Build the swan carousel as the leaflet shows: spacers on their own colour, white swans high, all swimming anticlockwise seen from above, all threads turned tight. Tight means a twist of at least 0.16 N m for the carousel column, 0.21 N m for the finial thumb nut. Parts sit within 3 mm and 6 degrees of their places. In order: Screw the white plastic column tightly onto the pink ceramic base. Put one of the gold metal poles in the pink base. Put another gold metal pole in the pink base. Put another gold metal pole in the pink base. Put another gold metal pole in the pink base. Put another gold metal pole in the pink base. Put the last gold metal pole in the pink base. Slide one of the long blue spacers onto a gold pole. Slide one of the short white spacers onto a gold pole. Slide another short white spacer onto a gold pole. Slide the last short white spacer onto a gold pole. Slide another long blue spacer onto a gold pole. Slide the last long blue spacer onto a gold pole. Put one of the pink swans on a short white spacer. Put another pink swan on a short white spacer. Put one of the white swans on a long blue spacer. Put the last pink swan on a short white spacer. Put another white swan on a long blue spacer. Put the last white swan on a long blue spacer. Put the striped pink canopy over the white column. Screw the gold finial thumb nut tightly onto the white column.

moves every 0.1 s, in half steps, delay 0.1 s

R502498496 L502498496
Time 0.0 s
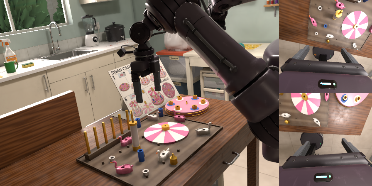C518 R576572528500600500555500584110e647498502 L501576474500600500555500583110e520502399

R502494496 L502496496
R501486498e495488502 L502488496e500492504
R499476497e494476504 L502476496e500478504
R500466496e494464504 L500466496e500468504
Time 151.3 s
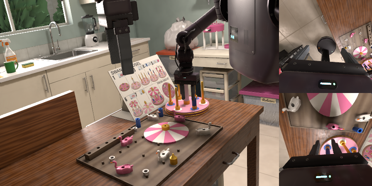C518 R546617563500600500414500551040e606504557 L490529386500600500473500596110e549453339

R455494407500496500500e454518517
R455498407500494500500
R453500406
R453502406500496500500
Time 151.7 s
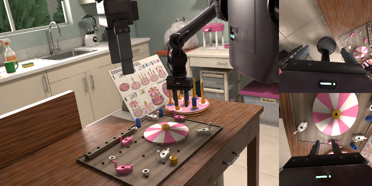C518 R535617542500600501412500548040e597507560 L490529386500600500474500596110e549452339

R453504406500494500500
R453506404
R453508406497496501500
R455508407497496501500
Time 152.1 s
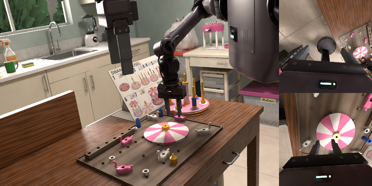C518 R524618522500600501411500545040e575510563 L490529386500600500474500596110e549452339

R455510407500496500500
R453512406500494500500e374512458
R453512406e385514449
R453510406499496502500e396518439
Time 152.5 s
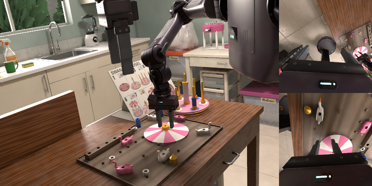C518 R512621501500600500409500542040e548514557 L490529386500600500473500596110e549452339

R457514406500494500500
R455514407
R455514407499496502500
R455514407499494502500
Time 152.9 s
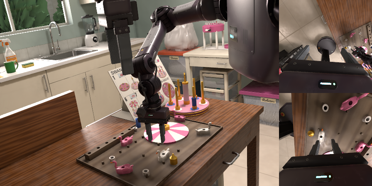C518 R502625480501600500408500539040e526518542 L490529386500600500473500596110e549452339

R457516412e439518413
R464518426500498500500
R470518442499496502500
R483518463
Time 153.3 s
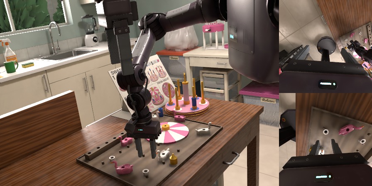C518 R492629462501600501407500536040e513523525 L489529386500600500473500596110e549452339

R492516484
R498516495
R500514500500500500500
R502508501
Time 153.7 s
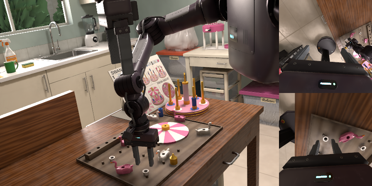C518 R490633459500600500406500535040e511526519 L490529386500600500473500596110e549452339

hold
hold
hold
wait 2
R503498503
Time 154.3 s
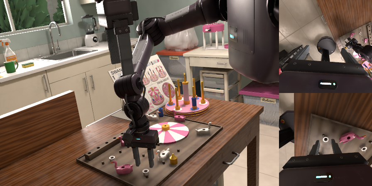C518 R490634459500600500406500535040e511526518 L490529386500600500473500596110e549452339

hold
hold
hold
R502508501
R502518501
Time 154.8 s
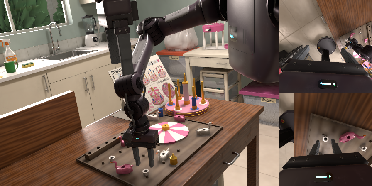C518 R490633459500600500406500535040e511526519 L490529386500600500473500596110e549452339

R502528501
R500532500
R502526501
R502514501
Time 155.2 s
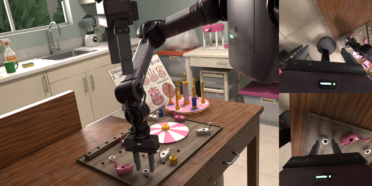C518 R490639459500600501406500535040e511529517 L490529386500600500473500596110e549452339

hold
hold
hold
R503498499500500500460
hold
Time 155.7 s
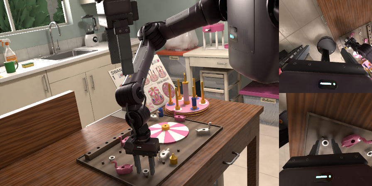C518 R490641459500600500406500535040e512530516 L490529386500600500474500596110e549452339

hold
hold
hold
hold
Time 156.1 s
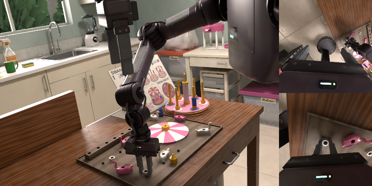C518 R490641459500600500406500535022e512530516 L490529386500600500473500596110e549452339

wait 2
R502486501
R504468502
R505448509e499468519
R510436517500502500500e503460529
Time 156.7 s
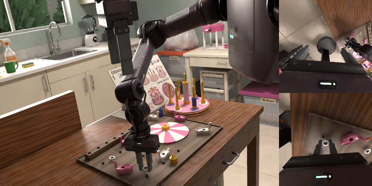C518 R490637459500600500406500535022e512529518 L490529386500600500473500596110e549452339

R524436541500508500500
R537446566500510500500
R548458583500512500500
R553468590500514500500
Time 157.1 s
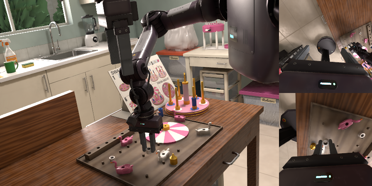C518 R496624470500600500409500541022e516521530 L490529386500600500473500596110e549452339

R554474592500514500500
R554474592501514498500
R554474592501514498500
R554476592500514500500
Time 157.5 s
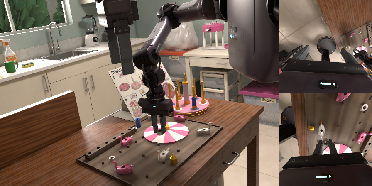C518 R508618491500600500414500551022e534516549 L490529386500600500474500596110e549452339

R554478592500514500500
R556478593500516500500
R554478592502516501500
R555478591503514499500
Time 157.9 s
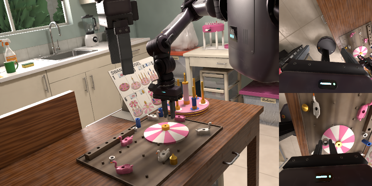C518 R520613512499600499420500560022e561511561 L490529386500600500474500596110e549452339

R555480591501514498500e625492503
R554480592500514500500e625496492
R555480591500514500500e614492483
R555482591501514498500e593492476
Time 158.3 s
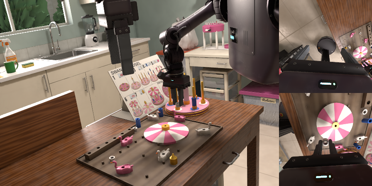C518 R532608533500600500427500569022e590509562 L490529386500600500474500596110e549453339

R555484591503516499500e581494473
R555482591502516501500
R555482591500514500500
R553484592500514500500
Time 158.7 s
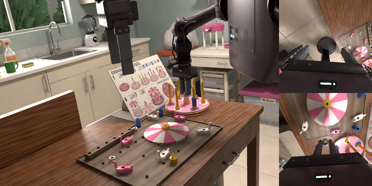C518 R545605553500600500436500577022e611507555 L490529386500600500474500596110e549452339

R554486592500514500500
R555488591502514501500e517472485
R555488591503514499500e510474491
R553488590502514501500
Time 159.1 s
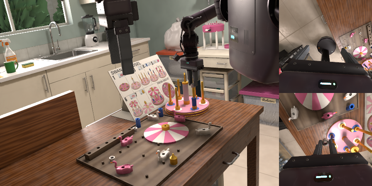C518 R557602574500600500444500583022e618502550 L490529386500600500474500596110e549453339

R552492587500514500500
R553494585500514500500
R545496573502512501500
R535498556503510499500
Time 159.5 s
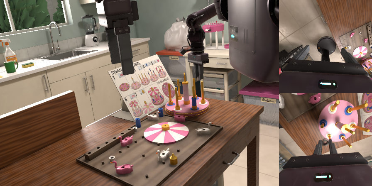C518 R568600594499600499454500589022e619499550 L490529386500600500473500596110e549452339

R522500535e491508507
R513504516500502500500
R505508504
R503510499
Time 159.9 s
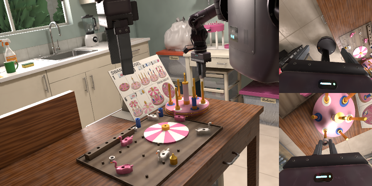C518 R572602601500600500457500590022e617500551 L490529386500600500473500596110e549453339

R502506496
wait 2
R503498499
R503500499
R501506498
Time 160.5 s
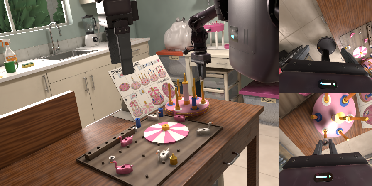C518 R572603601500600500457500590022e617501551 L490529386500600500473500596110e549452339

R501512498
R501516498
R501518498
R501522498
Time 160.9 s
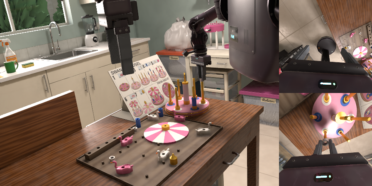C518 R572606601500600500457500590022e616501552 L490529386500600500474500596110e549452339

R503526497
R503536499
R503548499
R501554498
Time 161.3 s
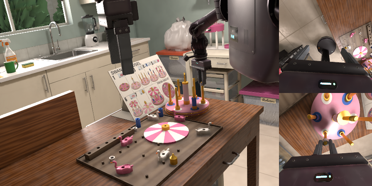C518 R572613601500600500457500590022e614504553 L490529386500600500474500596110e549452339

R501554498
R501548498e483528510
R503540499
R503524499
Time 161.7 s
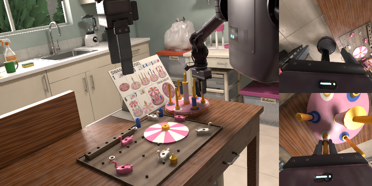C518 R572625601500600499457501590022e609509556 L490529386500600500474500596110e549452339

R503510499
R503504497
hold
R501498498
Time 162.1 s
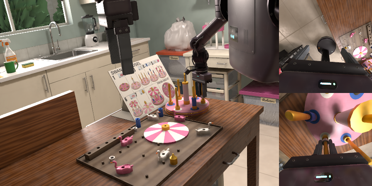C518 R572629601500600500457500590022e608511556 L490529386500600500473500596110e549452339

hold
hold
hold
R502498496
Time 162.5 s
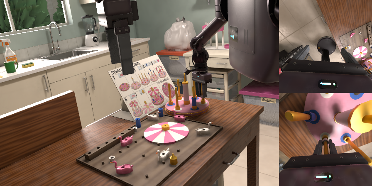C518 R572629601500600500457500590022e608511556 L490529386500600500473500596110e549452339

hold
R502496496
hold
hold
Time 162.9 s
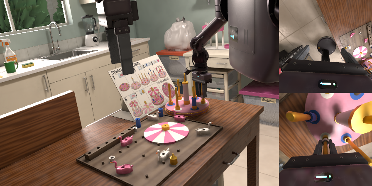C518 R572629600500600500457500590022e608511556 L490529386500600500473500596110e549452339

hold
R503498499500500500518
hold
hold
hold
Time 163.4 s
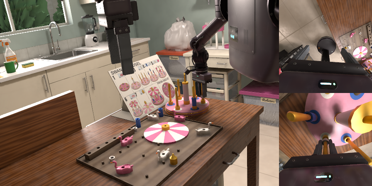C518 R572629600500600499457500590026e608511556 L490529386500600500473500596110e549452339

hold
hold
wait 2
R501482498
R501464498
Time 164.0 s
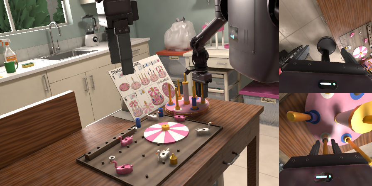C518 R572628600500600499457501590040e608511556 L490529386500600500473500596110e549452339

R503452497
R502444496
R497438492
R489436485500498500500
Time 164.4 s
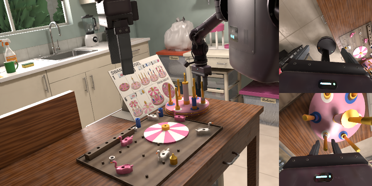C518 R571615600500600500457500590040e613504554 L490529386500600500473500596110e549452339

R469440465500494500500e517484490
R449444446500490500500e509488493
R437452434500486500500e498492499
R431464427500484500500e489500506
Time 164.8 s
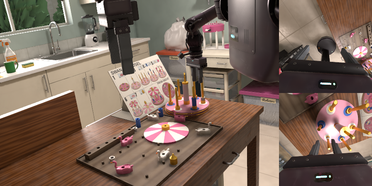C518 R563604591500600500452500588040e616501552 L490529386500600500473500596110e549452339

R427474426500484500500
R425484425500484500500e464490519
R428492424498484499500e451492523
R428498424498484499500
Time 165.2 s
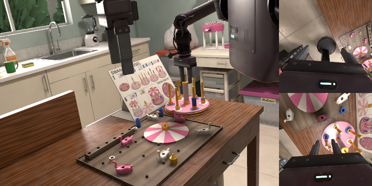C518 R546599575500600501441500581040e612500554 L490529386500600500474500596110e549452339

R428504424499484502500
R428508424499484502500
R428514424500484500500
R428518424500484500500
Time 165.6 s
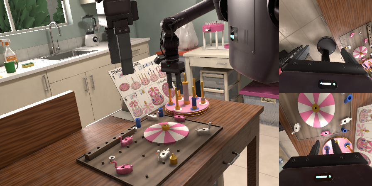C518 R529601559500600500432500573040e599502559 L490529386500600500474500596110e549452339

R427520426500486500500
R427520426499486502500
R427522426499484502500
R428526424500484500500
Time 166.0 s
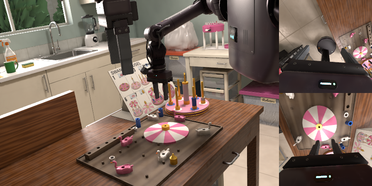C518 R512606542500600500423500564040e579507563 L489529386500600500474500596110e549452339

R428528424500484500500
R428528424500484500500
R427528426501484503500e400522469
R429530427501484503500
